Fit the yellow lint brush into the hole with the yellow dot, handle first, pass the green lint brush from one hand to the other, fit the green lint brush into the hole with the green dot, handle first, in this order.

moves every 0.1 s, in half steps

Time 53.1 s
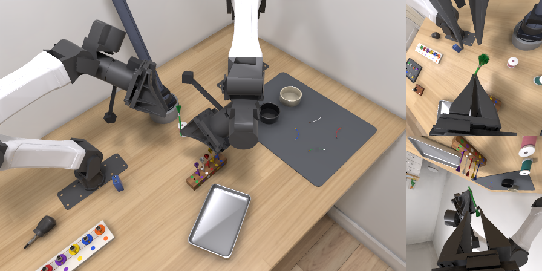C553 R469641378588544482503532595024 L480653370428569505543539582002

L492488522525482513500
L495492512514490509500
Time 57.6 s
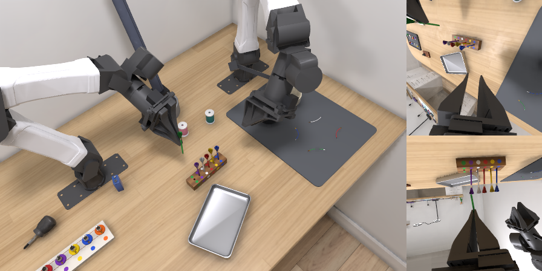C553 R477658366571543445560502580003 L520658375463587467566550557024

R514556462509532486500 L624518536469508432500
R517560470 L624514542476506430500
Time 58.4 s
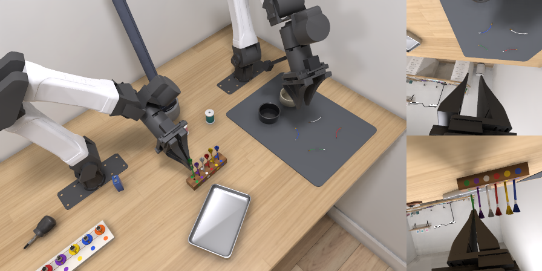C553 R483673356564542435573492567003 L557660387525580445590502544024

hold
R503506497
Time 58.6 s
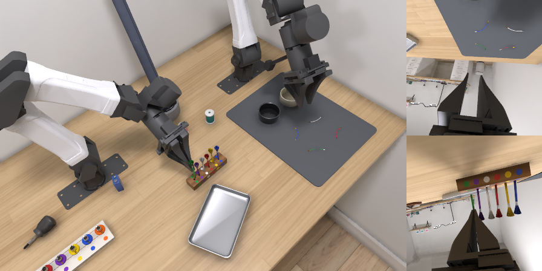C553 R483673355564542435573492567003 L558660388527579445590500544024

hold
hold
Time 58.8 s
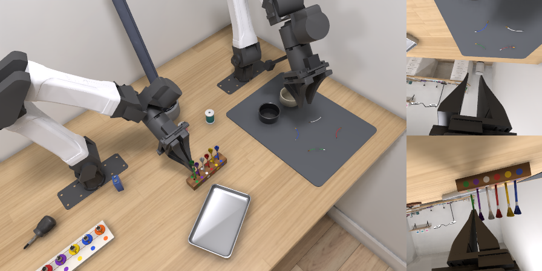C553 R483673355564542435573492567003 L558660388527579445590500544024

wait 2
R497506500502500504500
R497506500505500507500
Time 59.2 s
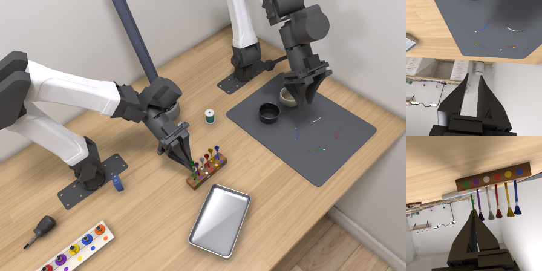C553 R483673355564542435574492567003 L558660388527579445590500544024

R496506499506500508500
R497504500508498506500
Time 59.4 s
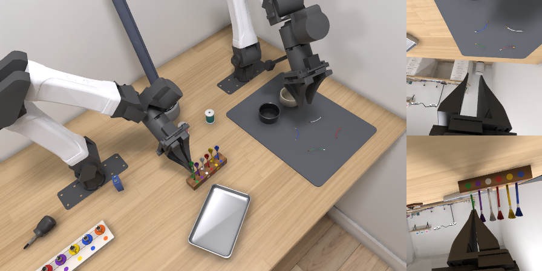C553 R483674355563545436574493567003 L558660388527579445590500544024

R499502502506498505500
hold
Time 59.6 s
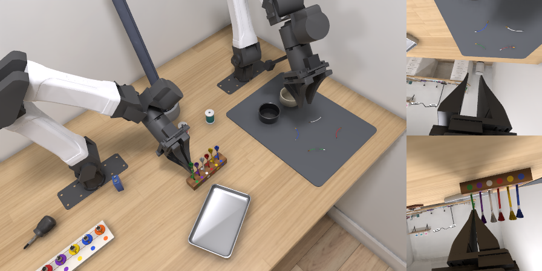C553 R482675355562547437573493568003 L558660388527579445590500544024

hold
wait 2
R503498500
